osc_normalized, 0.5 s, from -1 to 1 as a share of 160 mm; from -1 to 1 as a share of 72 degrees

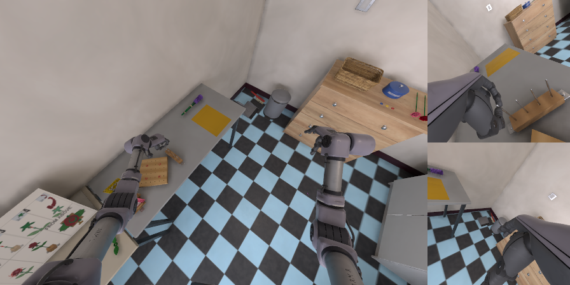R 592 -425 1120, 0 0 -100, 100 0 0, 96, tips 15 -12 123, 26 105 124, 5 106 125, -16 106 122, -40 102 103. L 569 378 896, 5 -5 -100, -86 50 -7, 0, tips 15 -38 108, 21 -52 109, 5 -44 68, -11 -41 61, -27 -38 55. Base. Camera 222 8 1748, 44 6 -90, 13 -99 0

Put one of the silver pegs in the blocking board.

[0.000, 0.000, 0.000, 0.000, 0.000, 0.000, -1.00, 0.000, 0.000, 0.000, 0.000, 0.000, 0.000, 0.000, 0.000, 0.000, 0.000, 0.000, 0.000, 0.000, 0.000, 0.000, -0.219, 0.184, 0.315, 0.000, 0.000, 0.000, 1.00, 0.000, 0.000, 0.000, 0.000, 0.000, 0.000, 0.000, 0.000, 0.000, 0.000, 0.000, 0.000, 0.000, 0.000, 0.000, 0.000, 0.000, 0.000]
